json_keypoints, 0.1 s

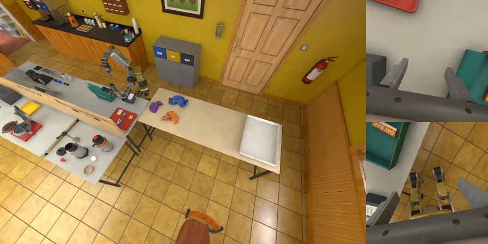R 336 -57 302, 0 0 -100, 0 -100 0, 110. L 344 275 115, 10 14 -99, 81 -58 0, 69. Base. Camera -258 1918 1733, -13 -49 -86, -96 28 -1
{"right": {"points": [335.6, -56.9, 421.9, 335.5, 8.2, 302.0, 335.5, -121.8, 301.8]}, "left": {"points": [332.1, 258.0, 233.4, 380.6, 248.6, 115.3, 307.9, 300.7, 115.1]}, "base": [0.0, 0.0, 0.000]}

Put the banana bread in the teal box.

{"right": {"points": [335.8, -56.8, 421.9, 335.7, 8.2, 301.9, 335.7, -121.8, 301.8]}, "left": {"points": [329.7, 312.2, 223.7, 377.4, 302.0, 105.3, 304.3, 353.4, 105.2]}}
